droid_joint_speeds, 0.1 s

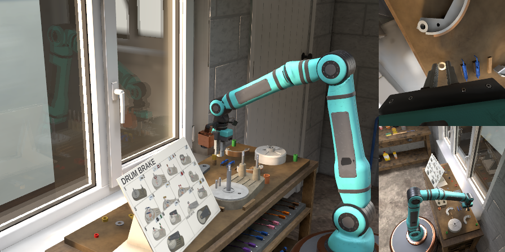R joints 0 8 112 0 60 -86, 692 3 761, 0 1 -100, -100 8 0, 19. Base. Camera -382 1784 1564, 54 -78 -31, -82 -57 1

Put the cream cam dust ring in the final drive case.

[-0.17, -0.38, 0.24, 0.00, 0.12, -0.42, 1.00, 0.000, 0.000, 0.00]
